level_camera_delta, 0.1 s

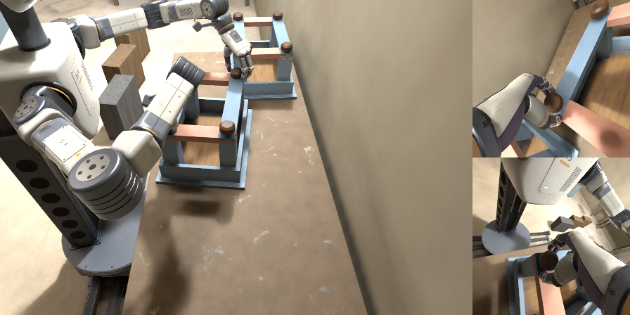R -210 603 702, 0 100 0, -74 0 67, 52, tips 15 13 124, 24 81 125, 6 80 125, -10 40 62, -21 39 55. L -3 603 975, 0 100 1, -76 0 65, 53, tips 15 -13 124, 23 -81 125, 6 -81 125, -10 -41 62, -21 -39 55. Camera 821, -1 73 68, 100 1 0

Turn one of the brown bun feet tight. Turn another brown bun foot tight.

R501500501500451500501t500500500i500501500m500500500r500500502l500500503 L500500500499451500500t500500500i500499500m500501500r500500502l500500502
